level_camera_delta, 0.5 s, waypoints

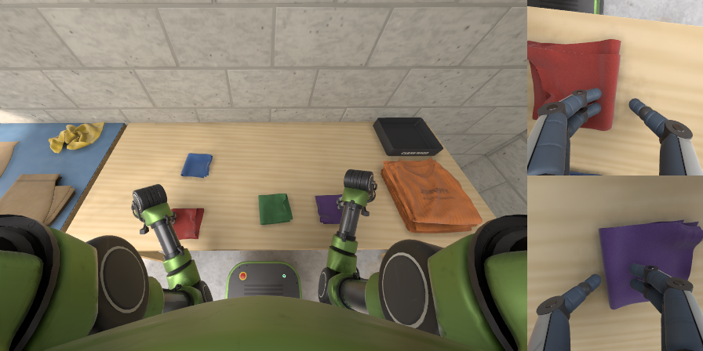R 372 737 297, -7 100 0, -100 -7 -1, 39, tips 0 -28 145, 12 28 146, -12 28 146. L -417 732 232, 4 100 0, -100 4 -2, 39, tips 0 28 146, 12 -28 147, -12 -27 147. Base. Head 0 58. Camera 772, 0 85 53, 100 0 0

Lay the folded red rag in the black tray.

R500511500500500500501t500500500i500499499m500500500 L499516500500500504501t500499500i500500500m500501500 B500500500
